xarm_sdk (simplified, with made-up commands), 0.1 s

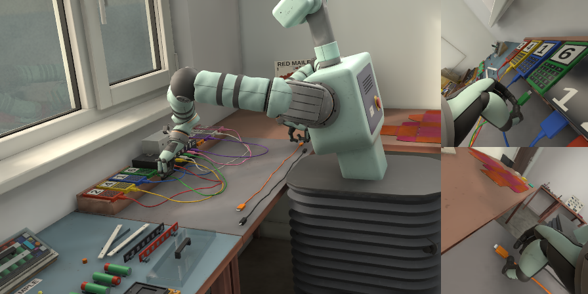R 272 -306 14, 2 -18 -98, -100 -3 -1, 9, tips 15 24 91, 15 55 91, 5 36 62. L 572 182 36, 11 3 -99, -2 -100 -3, 0, tips 14 -34 91, 16 -45 92, 6 -38 52. Base. Camera -233 1386 573, 43 -85 -30, -90 -42 -8
right.set_servo_cartesian([272.4, -305.5, 13.6, -179.3, -10.2, -88.4])
right.set_gripper_position(99)
right.move_thumb(14.6, 23.9, 90.8)
right.move_index(14.7, 55.4, 91.5)
right.move_middle(5.0, 36.3, 62.3)
left.set_servo_cartesian([572.4, 181.9, 35.6, -178.1, -6.2, -1.5])
left.set_gripper_position(0)
left.move_thumb(14.5, -33.8, 91.0)
left.move_index(15.5, -45.3, 92.4)
left.move_middle(5.7, -38.1, 52.2)
base.move(0.0, 0.0, 0.0)

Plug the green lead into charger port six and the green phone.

right.set_servo_cartesian([272.1, -303.4, 13.0, -179.2, -10.2, -88.4])
right.set_gripper_position(101)
right.move_thumb(14.0, 23.6, 90.9)
right.move_index(14.8, 55.1, 92.1)
right.move_middle(5.1, 36.1, 61.6)
left.set_servo_cartesian([572.3, 182.9, 35.2, -178.1, -6.2, -1.5])
left.move_thumb(17.4, -48.9, 81.0)
left.move_index(19.5, -30.3, 81.4)
left.move_middle(5.7, -38.1, 52.3)
base.move(0.1, 0.0, 0.0)
